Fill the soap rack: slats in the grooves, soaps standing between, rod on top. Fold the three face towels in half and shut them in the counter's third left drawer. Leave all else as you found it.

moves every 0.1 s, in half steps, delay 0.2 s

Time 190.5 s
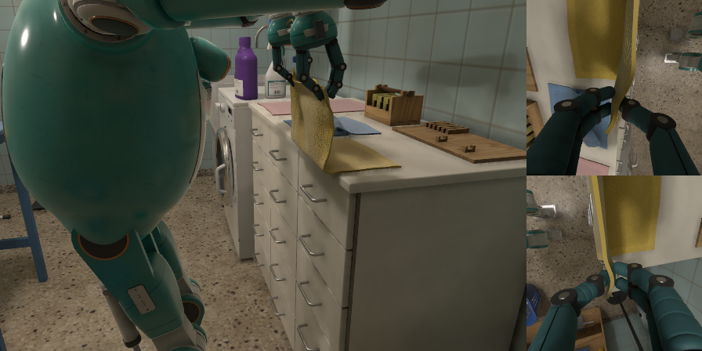C519 R532525449523597505595476521000t500489647i512506647m488508648e532479374 L522523500523597505405524479000t500507646i512493647m488494647e488478568

R563552512494500525500 L562552514494500527500
R560552514494498525500 L560554514494500525500
R558554513494498525500 L558554513494500525500
R558556513494500525500 L558554513494500525500
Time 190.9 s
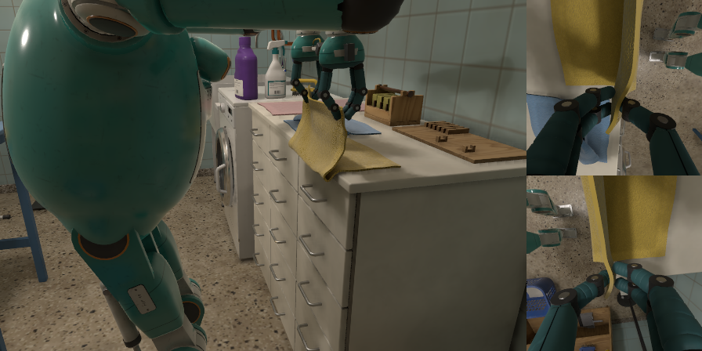C519 R545537452502600500598498521000t500489647i512506647m488507648e533487379 L535536503501600500402501478000t500508646i512493647m488494647e492487564

R562556514494500525500 L560556514494500525500
R564556515494500525500 L562558514495500523500
R559552511495502521500 L558554513495500521500
R536532506497502512500t500518491 L537532508497500514500
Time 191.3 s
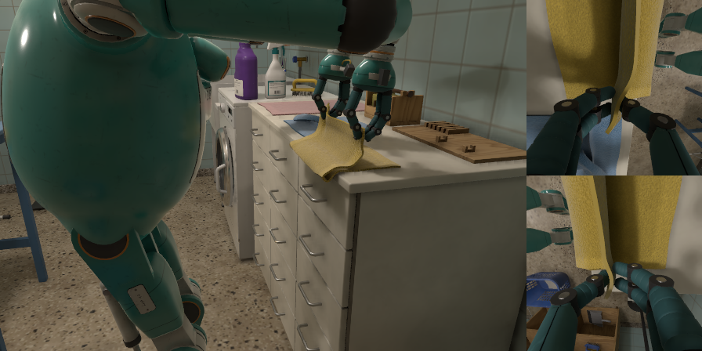C519 R556548455484599497596517522000t500489647i512506647m488507648e534492387 L546546505484599496404484479000t500508646i512493647m488494647e496492557

R514510501499500504500
L500500502
hold
R500502500498500498500
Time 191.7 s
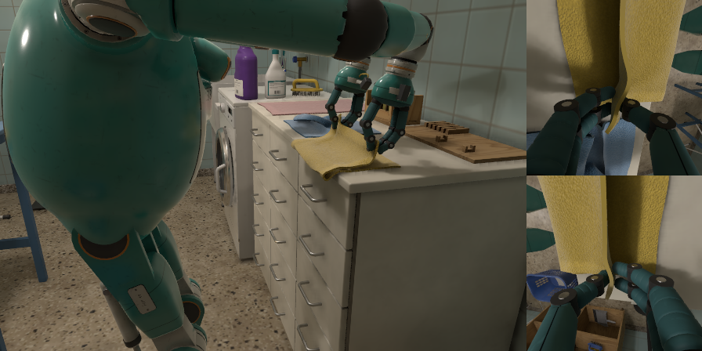C519 R562553456475597495594525521000t500489647i512506647m488507648e534495398 L552552507475597495405475480000t500508646i512493647m488494647e501495547

hold
L500498500
hold
L500498500
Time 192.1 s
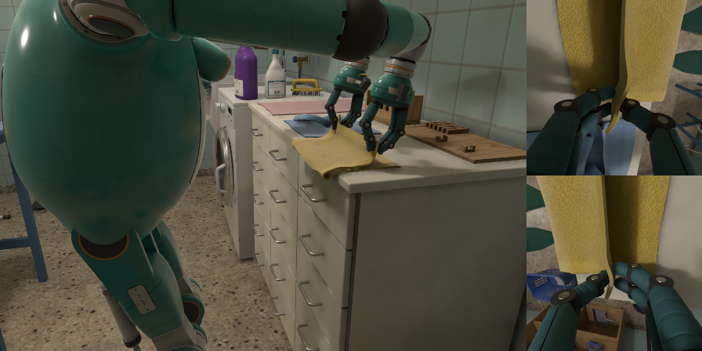C519 R562553456476597494595525521000t500489647i512506647m488507648e534495398 L552552507476597495405475479000t500508646i512493647m488494647e501495547

hold
hold
R521514505499500506500 L521514505499500506500
R539526509498500510500 L539528509498500510500
R535528508498500510500 L535528508498500510500
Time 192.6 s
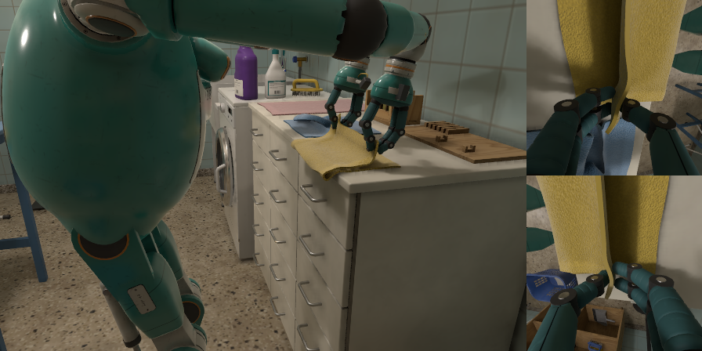C519 R563553456476597494595525521000t500489647i512506647m488507648e534495398 L552552507476597495405475479000t500508646i512493647m488494647e501495547

R523516505499500506500 L523516505499500506500
R516510504 L516510504
R512510503500500502500 L512510503500500502500
R508508502 L508508502
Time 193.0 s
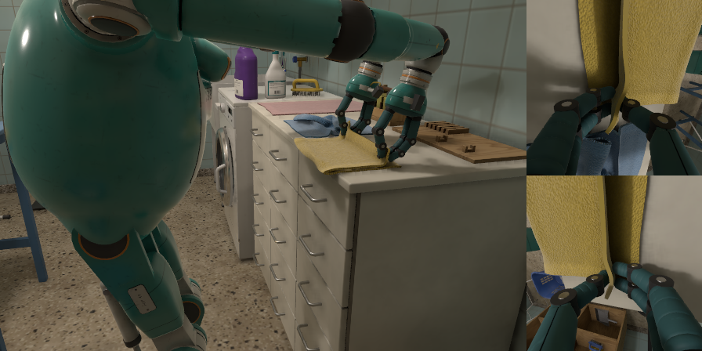C519 R569558457469595494593531520000t500489647i512506647m488507648e533496410 L559557508469595493407469479000t500508646i512493647m488494647e505496536

hold
L502500500
hold
hold
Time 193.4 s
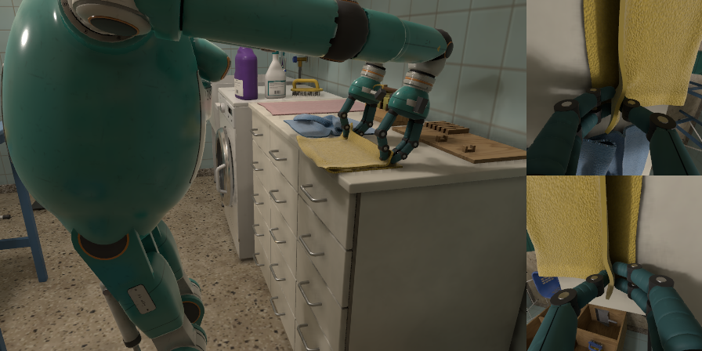C519 R570559458468595493592532520000t500489647i512506647m488507648e532496414 L560558509469595493408468480000t500508646i512493647m488494647e506496532

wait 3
R500498498
hold
R500500500
hold
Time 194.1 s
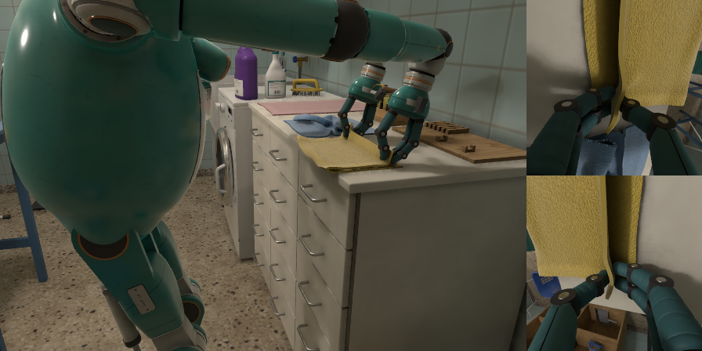C519 R570559458469595493593532520000t500489647i512506647m488507648e532495414 L560558509469595493407468480000t500508646i512493647m488494647e506496532

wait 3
Rt500515492i500492496m500489495 Lt500487494i500509496m500508496
Rt500503496i500503499m500501498 Lt500499497i500498498m500497498
Rt500490498i500515500m500514499 Lt500513499i500486500m500485500
Rt500486499i500519500m500519500 Lt500518499i500482500m500482500
Rt500484499i500518500m500519500 Lt500519500i500482500m500482500
Rt500491500i500510500m500510500 Lt500510500i500490500m500490500
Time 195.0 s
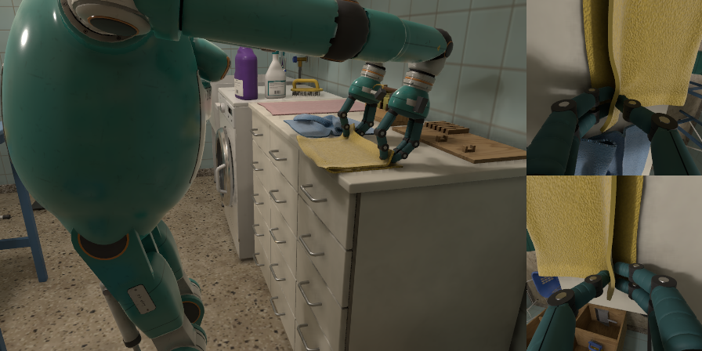C519 R570559458469595493593532520010t500485645i512512646m488512646e532496414 L560558509469595493407468480008t500513645i512488646m488487646e506496532

Rt500497500i500504500 Li500496500m500496500
hold
hold
R504498501500500498500 L504498501500500498500
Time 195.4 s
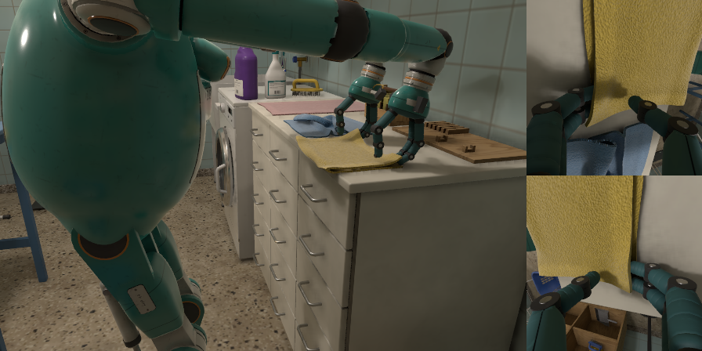C519 R570559458469595493593532520035t500474645i512525646m488525646e532496414 L560558509469595493407468480035t500526645i512474646m488474646e506496532

R508496502501500494500 L508496502501500494500
R512494503503500488500 L512494503503500488500
R514490503503500486500 L514490503503500486500
R516486504503500486500 L516486504503500486500
R514476503504500482500 L516476504504500482500
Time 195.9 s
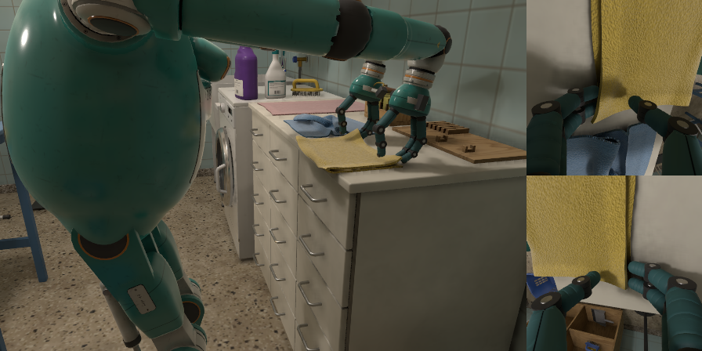C519 R573558458475597495595525520035t500474646i512525646m488525646e533495411 L563557509475597495405475479035t500526645i512474646m488474646e506495535

R508464502504500481500 L508464502504500481500
R502464500504500484500e507476463 L502466500504500484500e490476537
L500482500502500492500e494484517
hold
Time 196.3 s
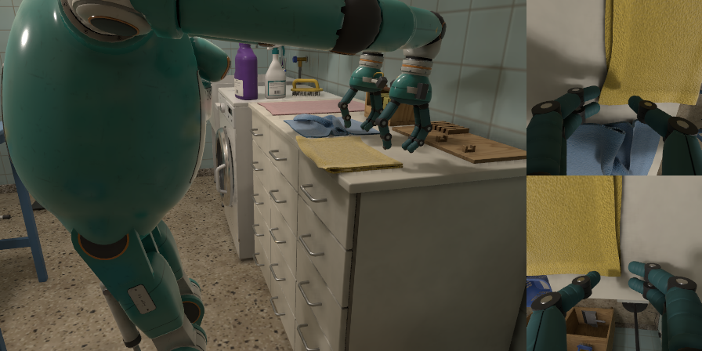C519 R575552459488599497597512521035t500474646i512525646m488525646e534491404 L565550510488599497403487479035t500526645i512474646m488474646e504491542

hold
hold
R482490496505500489500t500491500i500508500m500508500 L482490496503500488500t500509500i500491500m500491500
R465484492507500477500t500483500i500517500m500517500 L464484494505500477500t500517500i500483500m500483500
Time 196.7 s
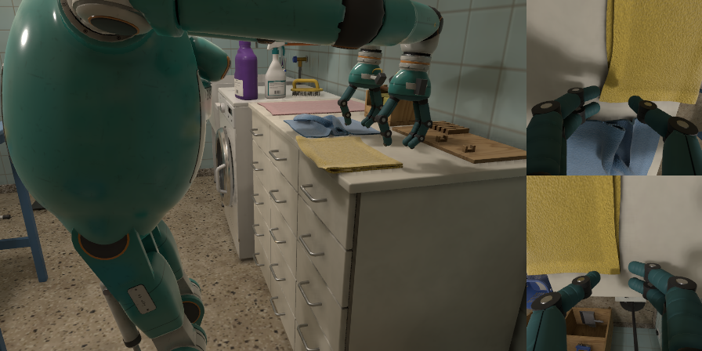C519 R575551459488599497597512521035t500474646i512525646m488525646e534491403 L565550510489599497403488479035t500526645i512474646m488474646e504491542

R454482487507500471500t500476500i500524500m500524500 L452482493507500471500t500525500i500475500m500475500
R451484489507500471500t500473500i500528500m500528500 L451484491507500471500t500525500i500473500m500473500
R445492487507500471500 L445490487507500471500t500519500
R436500485507498469500 L438498484507500469500t500511500
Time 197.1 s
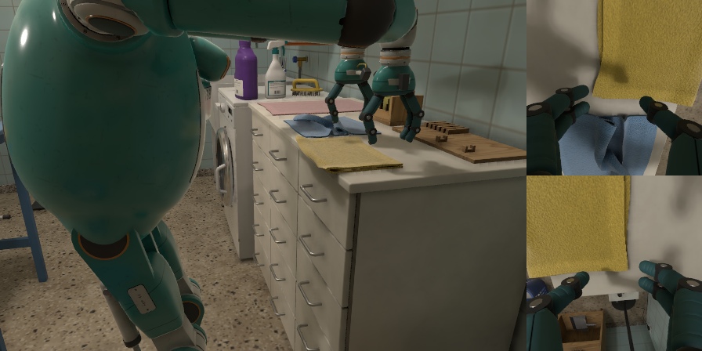C519 R568548457506600501598494521070t500456646i512543647m488543647e534490391 L558547509506600502403506478071t500545646i512456647m488456647e498490554

R430502484507498469500 L430502482507500469500
R431500486509500471500 L432500482507502471500
R457500492506500483500 L457500490504502482500
L486500497501500494500
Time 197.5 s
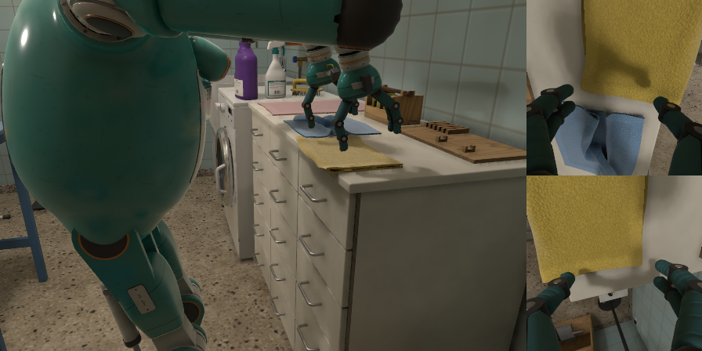C519 R554547454532595507593468520101t500441646i512559647m488559647e531491375 L543546505531595507407532480101t500559646i512442647m488442647e489491567

R500500502
hold
hold
hold
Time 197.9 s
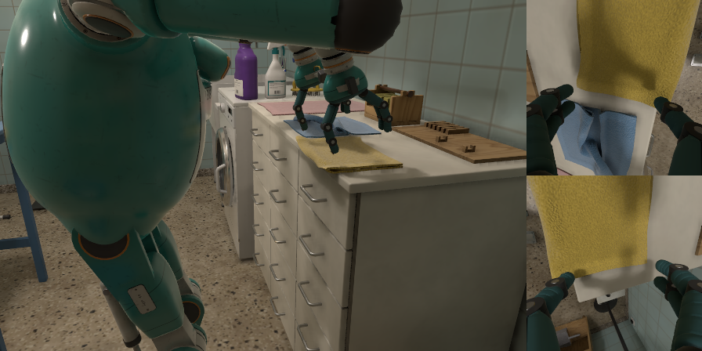C519 R552548453534594508592466520102t500440646i512559647m488559647e531491374 L542546505534594508408535480101t500560646i512442647m488442647e488491567

L498500498
L498500498
hold
hold
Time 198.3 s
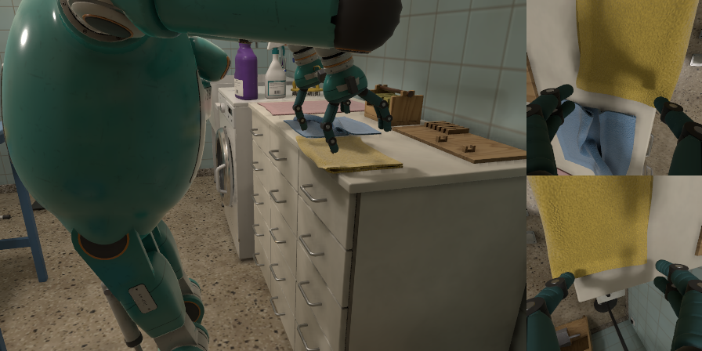C519 R552547453533594508592466520102t500440646i512559647m488559647e531491375 L542546505534594507408534480101t500560646i512442647m488442647e488491567

B500501500
B499504500
B499508500
R498498502 B498512500
B498516500
B498520501
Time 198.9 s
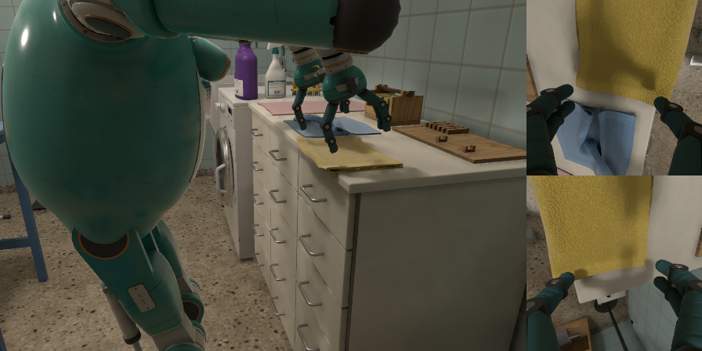C519 R551548455533594508592466520102t500440646i512559647m488559647e530491376 L541546506534594508408534480101t500560646i512442647m488442647e488491569

R500500502 B497523501
L500500502 B496527500
B496530500
B496532501
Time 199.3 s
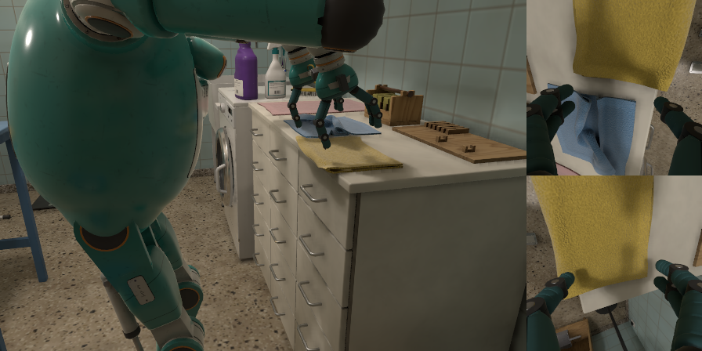C519 R549547463533594508592466520102t500440646i512559647m488559647e528491384 L538546514534594508408534480101t500560646i512442647m488442647e485491576

B496534501
B496536500
B495538500
B495538501
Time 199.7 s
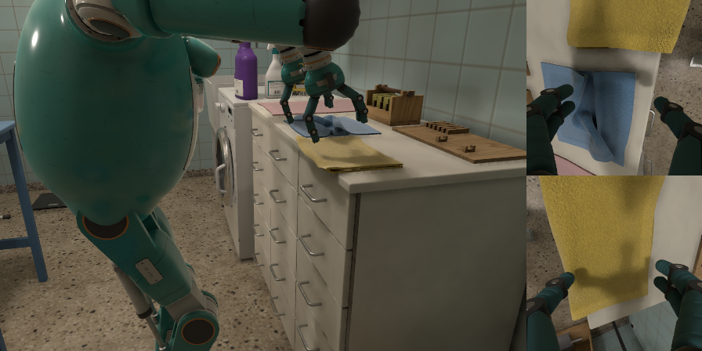C519 R543547478533594508592466520102t500440646i512559647m488559647e522491401 L533546529534594508408534480101t500560646i512442647m488442647e479491593

B495538501
B495539501
B495539501
B495537501
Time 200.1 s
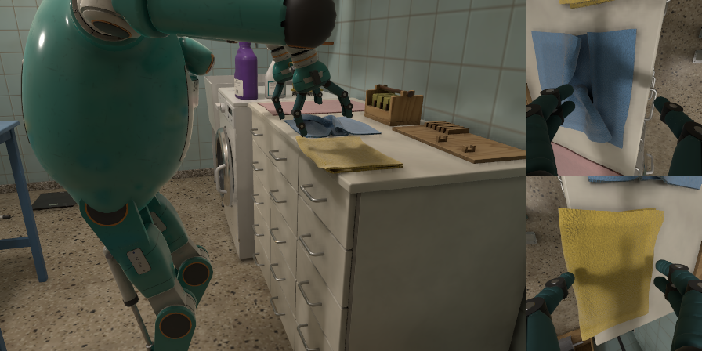C519 R538547494533594508592466520102t500440646i512559647m488559647e517491417 L527546545534594508408535479101t500560646i512442647m488442647e473491609

B496536500
B496534500
B496532500
B496529501
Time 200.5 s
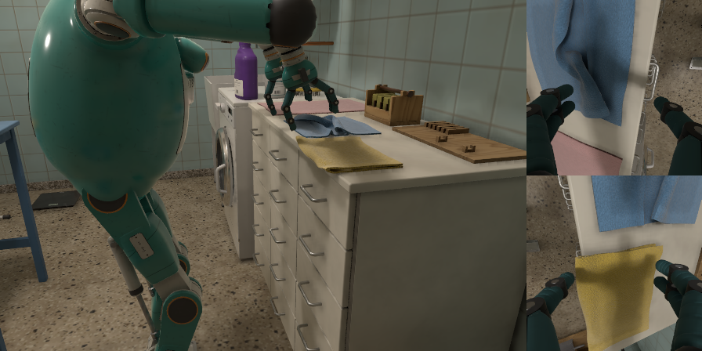C519 R532547509533594508592466520102t500440646i512559647m488559647e511491432 L522546560534594508408535479101t500560646i512442647m488442647e467491624

B497525501
B497522500
B497519500
B498516500
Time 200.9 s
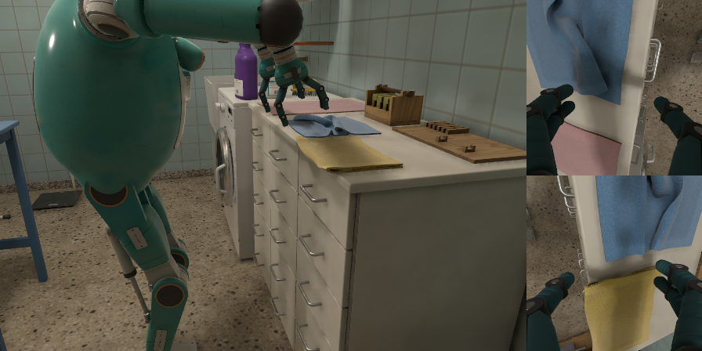C519 R528547520533594508592466521102t500440646i512559647m488559647e509491440 L518546571534594508409535479101t500560646i512442647m488442647e464491633

B499512501
B499507500
hold
hold
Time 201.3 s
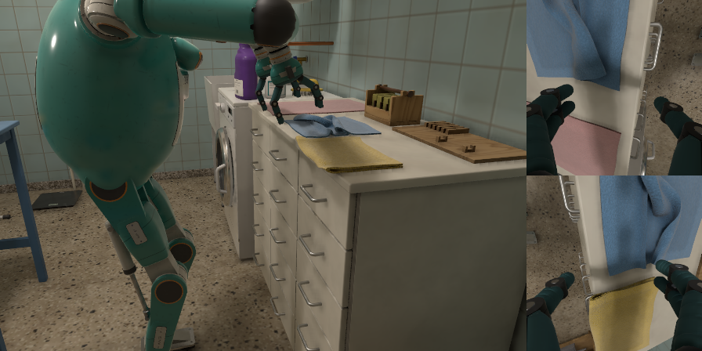C519 R526547527533594508592466521102t500440646i512559647m488559647e506491448 L515546578534594508409535479101t500560646i512442647m488442647e461491640

hold
hold
hold
R497514493 L500516484
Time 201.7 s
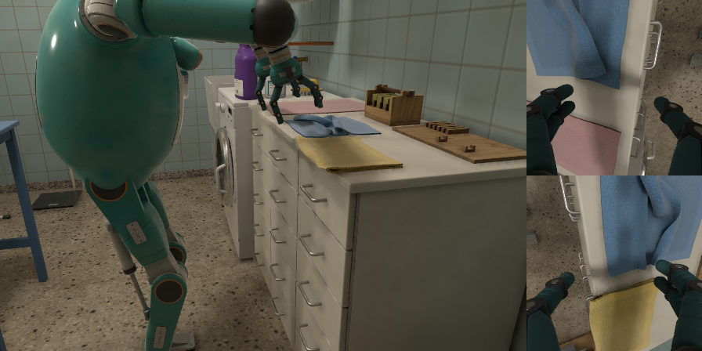C519 R526547526533594508592466521102t500440646i512559647m488559647e506491448 L515546578534594508408534479101t500560646i512442647m488442647e461491640

R495532485 L498532465500502500500
R494544480500502500500 L498544456
R496544483 L500544459
R497542487 L499542471
